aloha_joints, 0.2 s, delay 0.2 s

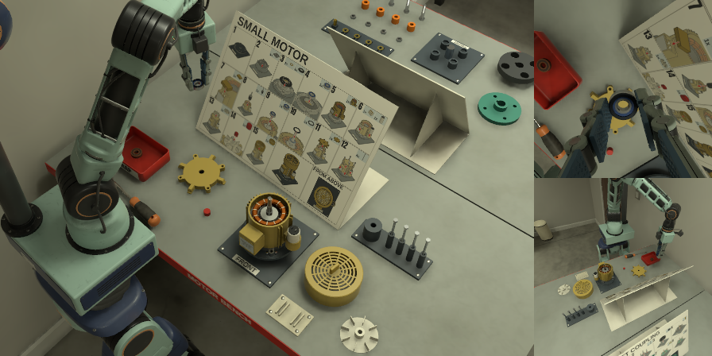R joints 22 25 52 104 -22 61 -35, 464 150 253, 1 1 -100, 96 -29 0, 30. Torso joints 428. Base. Camera -344 -843 1458, 46 42 -78, 69 -73 1
[0.390, 0.438, 0.909, 1.816, -0.387, 1.067, -0.614, 0.22, 0.428, 0.000, 0.000, 0.000]

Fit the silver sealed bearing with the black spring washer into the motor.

[0.404, 0.430, 0.910, 1.828, -0.379, 1.070, -0.627, 0.00, 0.428, 0.000, 0.000, 0.000]
